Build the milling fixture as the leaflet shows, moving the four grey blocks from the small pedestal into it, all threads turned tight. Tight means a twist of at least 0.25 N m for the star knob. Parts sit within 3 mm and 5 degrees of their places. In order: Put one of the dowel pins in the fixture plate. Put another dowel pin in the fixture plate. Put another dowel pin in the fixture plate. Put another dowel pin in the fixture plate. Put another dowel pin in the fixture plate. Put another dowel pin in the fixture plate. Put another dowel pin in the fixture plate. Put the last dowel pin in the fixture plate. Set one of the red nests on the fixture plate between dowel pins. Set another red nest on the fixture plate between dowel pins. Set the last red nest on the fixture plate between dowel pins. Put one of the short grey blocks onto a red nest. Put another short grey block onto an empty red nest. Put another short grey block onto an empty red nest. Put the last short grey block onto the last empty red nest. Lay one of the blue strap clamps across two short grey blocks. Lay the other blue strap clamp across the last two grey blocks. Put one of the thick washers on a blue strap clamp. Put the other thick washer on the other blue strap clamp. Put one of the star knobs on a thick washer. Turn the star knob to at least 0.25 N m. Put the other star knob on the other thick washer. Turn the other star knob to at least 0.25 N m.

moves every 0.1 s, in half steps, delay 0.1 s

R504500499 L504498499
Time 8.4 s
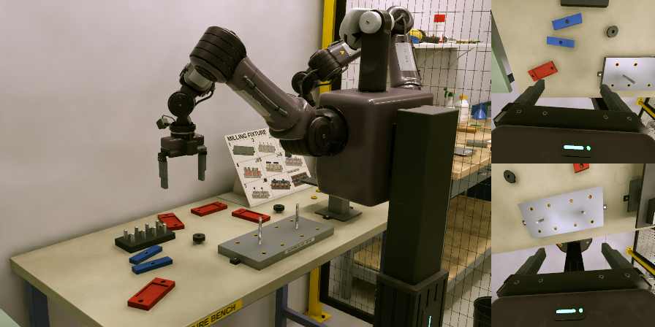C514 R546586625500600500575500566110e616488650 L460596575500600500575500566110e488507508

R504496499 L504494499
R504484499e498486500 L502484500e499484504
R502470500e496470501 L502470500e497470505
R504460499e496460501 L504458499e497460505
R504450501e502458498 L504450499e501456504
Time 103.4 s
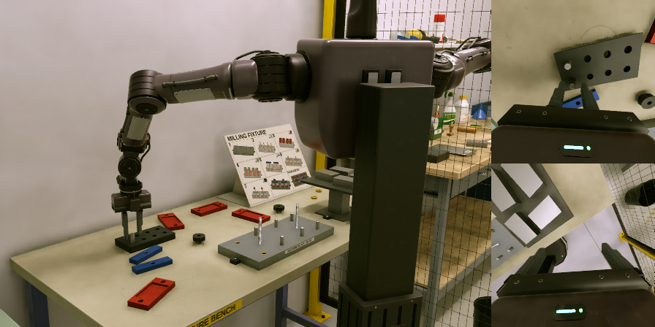C514 R631598685500600500595500531110e677510630 L416652611500600500589500546030e442534558

L502516500
L502504498
hold
hold
hold
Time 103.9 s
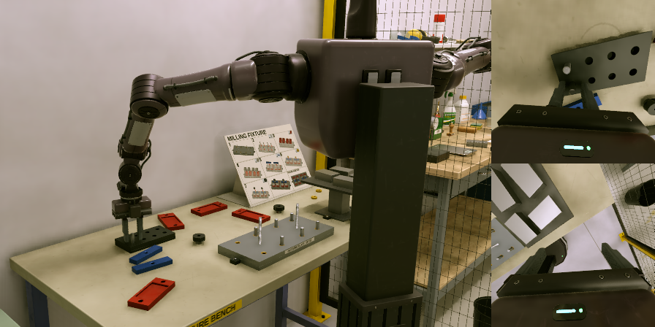C514 R631598685500600500595500531110e677510630 L416653611500600500589500546030e443535559

L502498498500500500470
hold
hold
hold
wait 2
L502498500
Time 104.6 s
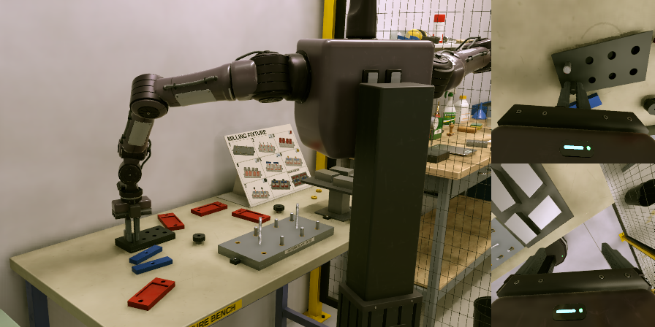C514 R631598685500600500595500531110e677510630 L416653611500600500589500546010e443535559

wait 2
L502482498
L502462498e495478493
L504442497e493470483
L512432498e493470475
L544442498e495474471
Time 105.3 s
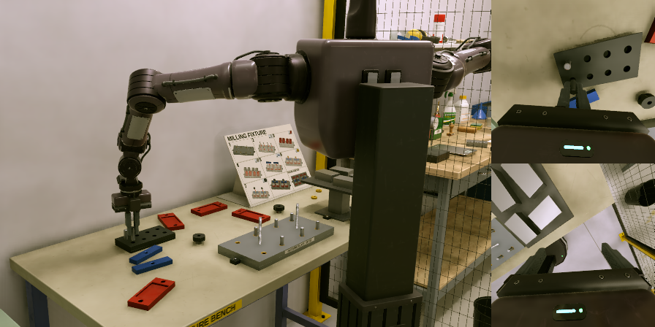C514 R631598685500600500595500531110e677509630 L416644611500600500589500546010e441529554

L579462498e496484470
L595480497500502500500e498490478
L599494498
L603502497
L603504497
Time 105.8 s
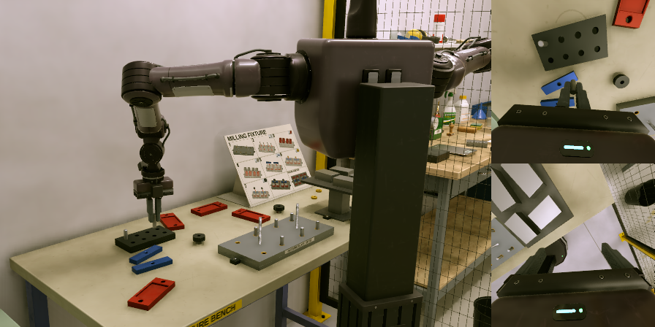C514 R631598685500600500595500531110e677509630 L439637610500600500589500545010e440527548

L601506497
L603506497
L603504497e505508536
L601504495e506508542
L601506497e506514544
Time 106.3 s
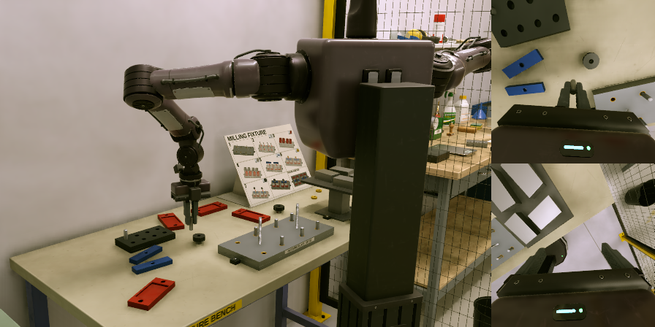C514 R631598685500600500595500531110e677509630 L467639610500600500589500545010e441529554

L599510496e512520553
L591512497e515520556
L579516498e516522552
L560518497e516522544
L544516496e514518534
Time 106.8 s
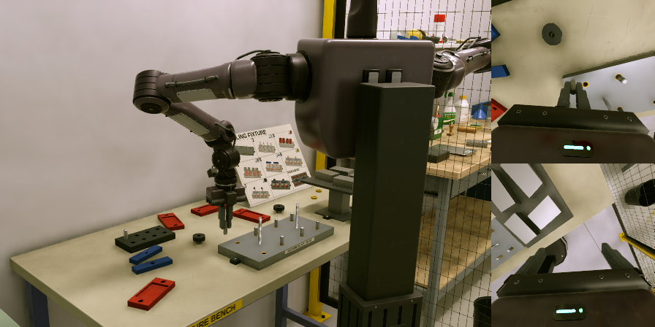C514 R631598685500600500595500531110e677509630 L492643610500600500589500545010e445535567

L530512496
L518508497
L508504499
hold
hold
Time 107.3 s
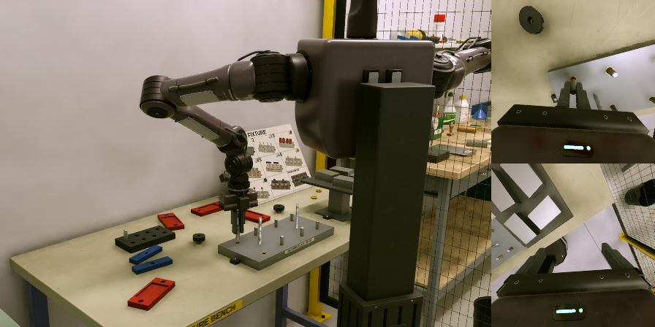C514 R631598685500600500595500531110e677510630 L497645610500600500589500545010e447537571

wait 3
L497498496
hold
L497500496
hold
hold
